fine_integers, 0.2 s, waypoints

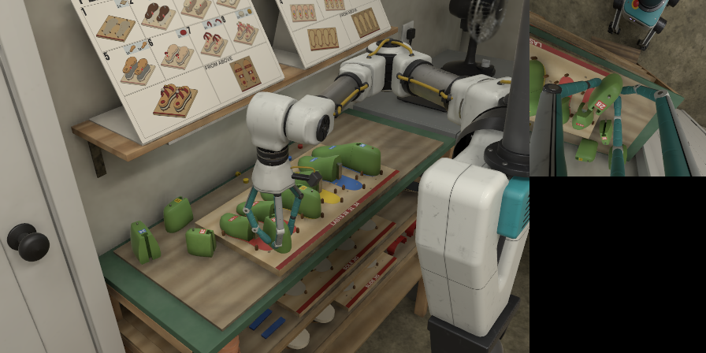R 420 2 114, 4 -1 -100, 8 100 -1, 30, tips 0 -42 199, 7 7 198, -12 6 198. Base. Camera -148 606 785, 59 -61 -53, -74 -67 -5
42045,216,11358,1312,31006,-125,3032,0,-4161,19912,747,651,19760,-1150,640,19782,0,0,0

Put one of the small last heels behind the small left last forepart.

41500,-1138,11662,-2615,30909,-300,1515,0,-2095,19595,272,-950,19269,-978,-532,19544,-5,13,-1
